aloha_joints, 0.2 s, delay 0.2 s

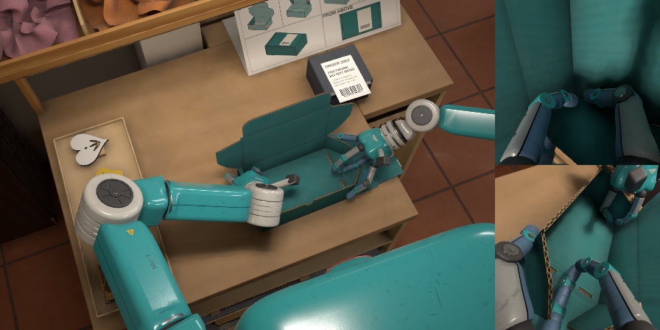R joints 45 56 -64 99 124 -41 16, 415 -119 33, -3 85 -53, 100 3 -1, 126, tips 0 -65 123, 5 0 123, 0 81 119, -3 0 123. L joints 84 32 -102 113 -143 75 -19, 458 84 21, 61 -1 -80, -56 -72 -42, 23, tips 0 19 119, 8 0 120, 0 -18 119, -17 0 119. Torso joints 470. Base. Camera -56 225 1168, 43 -13 -89, -33 -94 -2
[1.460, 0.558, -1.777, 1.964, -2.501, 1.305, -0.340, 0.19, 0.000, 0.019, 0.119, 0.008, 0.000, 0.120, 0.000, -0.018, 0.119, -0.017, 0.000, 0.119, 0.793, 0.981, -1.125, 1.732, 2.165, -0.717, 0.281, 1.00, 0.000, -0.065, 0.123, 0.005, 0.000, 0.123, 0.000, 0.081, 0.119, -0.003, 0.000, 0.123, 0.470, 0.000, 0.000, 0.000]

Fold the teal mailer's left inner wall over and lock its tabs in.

[1.445, 0.526, -1.793, 1.951, -2.535, 1.351, -0.297, 0.17, 0.000, 0.021, 0.121, 0.003, 0.000, 0.117, 0.000, -0.016, 0.119, -0.015, 0.000, 0.119, 0.796, 0.980, -1.122, 1.730, 2.170, -0.729, 0.276, 0.94, 0.000, -0.054, 0.124, -0.009, 0.000, 0.114, 0.000, 0.055, 0.128, 0.012, 0.000, 0.113, 0.469, 0.000, 0.000, 0.000]
